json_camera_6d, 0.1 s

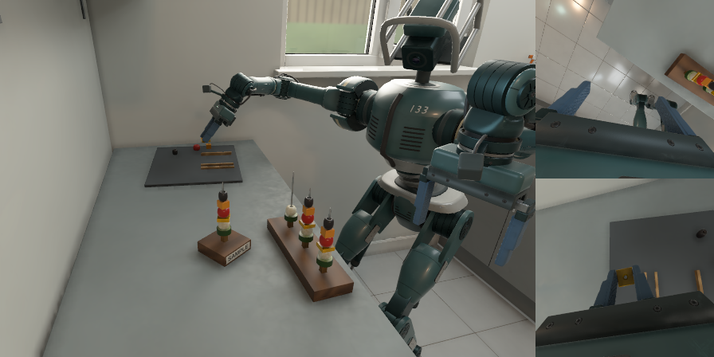R -208 -139 1143, -59 79 15, -33 -41 85, 27. L 277 81 498, -3 91 42, -59 -35 72, 110. Base. Camera 508, 3 -91 -42
{"right": {"position": [-0.208, -0.139, 1.143], "rotation": [-0.735, -0.459, -0.500, -0.327, -0.406, 0.854], "gripper": 0.027}, "left": {"position": [0.277, 0.081, 0.498], "rotation": [-0.804, 0.230, -0.548, -0.594, -0.354, 0.722], "gripper": 0.110}, "base": [0.000, 0.000, 0.000]}

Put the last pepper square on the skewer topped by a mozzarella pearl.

{"right": {"position": [-0.166, -0.128, 1.095], "rotation": [-0.736, -0.458, -0.499, -0.328, -0.403, 0.854], "gripper": 0.025}, "left": {"position": [0.277, 0.081, 0.497], "rotation": [-0.804, 0.229, -0.549, -0.594, -0.355, 0.722], "gripper": 0.110}, "base": [0.000, 0.000, 0.000]}
